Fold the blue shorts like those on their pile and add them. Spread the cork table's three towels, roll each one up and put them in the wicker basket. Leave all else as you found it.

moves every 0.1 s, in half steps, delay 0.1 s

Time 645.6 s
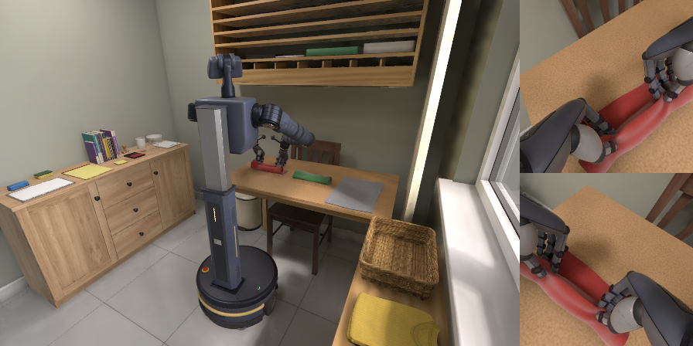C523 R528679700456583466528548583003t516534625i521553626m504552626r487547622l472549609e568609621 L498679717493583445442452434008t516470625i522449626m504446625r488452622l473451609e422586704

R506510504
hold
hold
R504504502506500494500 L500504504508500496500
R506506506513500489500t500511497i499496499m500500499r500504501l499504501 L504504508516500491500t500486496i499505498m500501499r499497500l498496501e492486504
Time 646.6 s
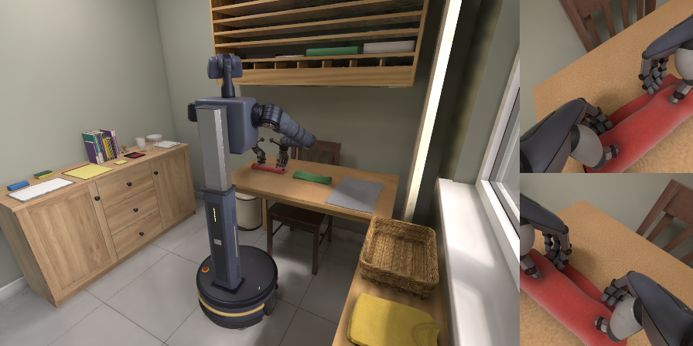C523 R530681704466593484532528591033t516523624i521570625m504570626r487573623l472572610e570610618 L500681720503593463438473426033t515478624i521430626m504431625r487428623l472428610e421583704

R498498502521500489500t499493499i500502500l501504499e509504482 L502498500519500487500t500502500i500498500
R500492502519500489500 L502492500517500489500
R500484502516500491500t499498500 L502484500516500491500t500499500
R496480496510500494500t499500500 L500480496512500493500
R494478492506500496500t499503501 L498478492508500496500
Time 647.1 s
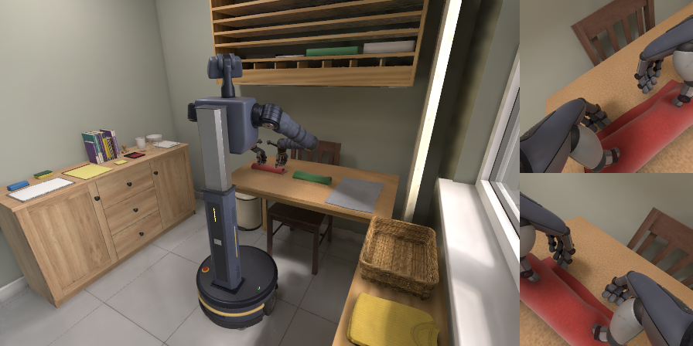C523 R530679705476597500534508594045t515514624i521574625m504574626r488575621l473577609e572612613 L501679721512597479436491424041t515481624i521425625m504425625r487425621l472424610e414585704

R491478486506500498500t500505500 L491478484504500498500
R489482481 L489480481504500498500
R491488486502500500500 L493488486
Rt500501500
R500500500
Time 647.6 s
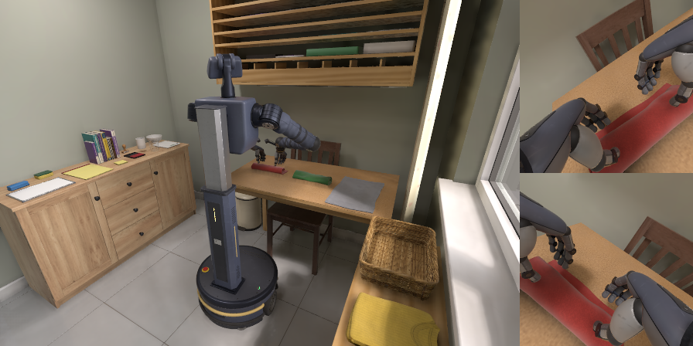C523 R528674702478597504534504594041t515519624i521574625m504574626r488575621l473577609e574612610 L500674717514598483436496424041t515481624i521425625m504425625r487425621l472424610e408586704

hold
R498500496502500498500t500502500i500498500m500499499r500498500l500499500 L500500496502500500500r500502500l500501500
R491498482510500494500t500504500m500498499 L491498482510500494500t500495500i500503500m500501500
R482496467521500487500t500502500m500499500 L482496467521500487500t500498500i500502500m500502500
R478500459527500485500t500503500i500499500m500499500 L478500461527500485500t500496500i500502500m500501500
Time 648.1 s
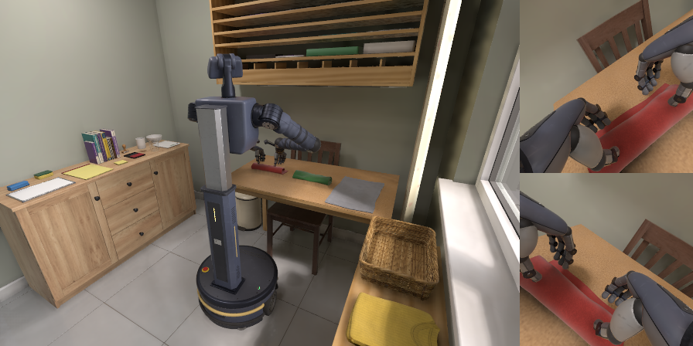C523 R527675700481598509534498594036t515521624i521573625m504573625r488573621l473576609e574613608 L499675716517598488436502424037t515478624i521427625m504426625r487426621l472425610e405588704

R478506461529500485500t500499500i500501500m500500501e494532454 L480506465529500483500t500501500m500501500
R484522469529500483500i500501500e486536457 L487522471529500483500e462564466
R489536477529500483500e476542457 L491536478529500483500e474566461
R491540484527500485500e470540463 L495538486527500483500
R496536492525500487500i500499500 L496536492525500485500
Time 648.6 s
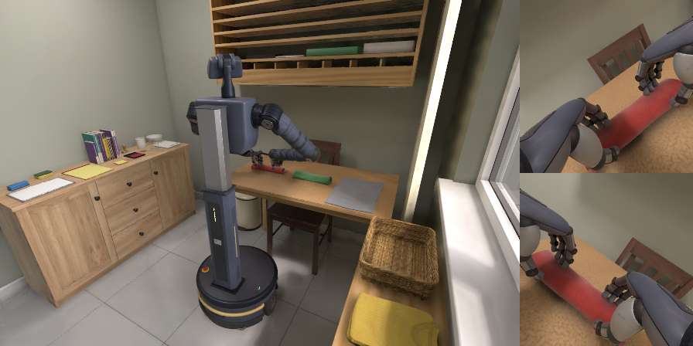C523 R524679692496594535531468589037t515521624i521573625m504573626r488573621l473576609e571622595 L495679709532594514438532428036t515479624i521428625m504427625r487427621l472425610e393604695

R498526496519500489500m500500499 L498528496519500489500
R498518500514500493500 L500518498514500491500i500499500
R500510502508500496500 L500510500
Rm500501500
hold
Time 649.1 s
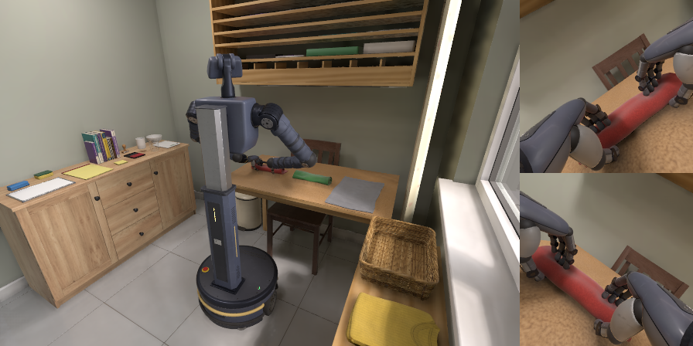C523 R523684692503588548528453584037t515521624i521573625m504572625r488573621l473576609e565628590 L495684708539588526441546433037t515479624i521427625m504427625r487427621l472425610e392614688

Rr500500501
R502502500500500500500t500503500i500496500m500497500r500497501l500497500 L500500502502500500500t500496500i500505500m500504500r500503500l500503500
R504504504510500496500t500504500i500495500r500495500l500496500 L500502504512500493500t500495500r500504500l500504500
R506506506519500489500i500495500m500496500r500494500l500496500 L502504506519500489500i500505500m500505500r500504500l500504500
R504506504521500487500t500503501i500495500m500496501r500494500l500496500 L500504506523498487500t500496500i500506500m500505500r500504500l500504500
R504504504519500489500t500503501i500495500r500495500l500495500 L500502506519498489500t500496500i500506500m500505500r500504500l500505500
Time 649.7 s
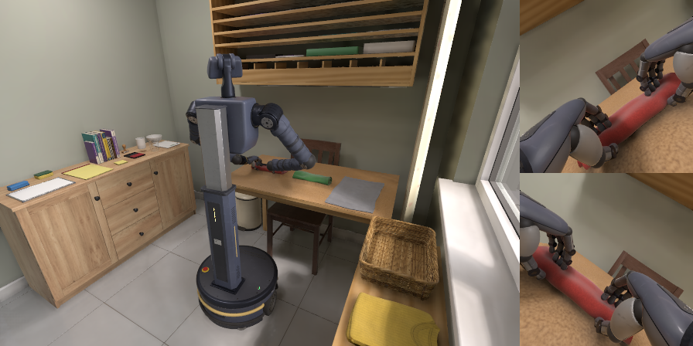C523 R524684693508582556525444579030t515524624i521568625m504569625r488568622l473572609e564630589 L496684710544583534444555438028t515474624i521432626m504432625r487431621l472429610e391617685

R506500506502502498500t500504500i500495500m500496500r500494500l500495500 L502500506502500498500t500496500i500506500m500505500r500504500l500505500
R508496508482502509500t500506500i500494500m500495500r500494500l500495500e519486513 L503494510482500509500t499496500i500507500m500505500r500504500l500506500e501476522
R508494510473500515500t500506500i500494500m500495500r500494500l500495500e529476521 L503492512473500515500t499495500i500507500m500505500r500504500l500506500
R508494508471500517500t499506500i499493500m500495500r500494500l500495500e527474523 L503492510471500517500t499495500i500508499m500505500r500504500l500506500
R508494508471500517500t499507499i499492499m500495500r500494499l500495500 L503492510473500517500t500493500i500509499m500505500r500504500l500506500
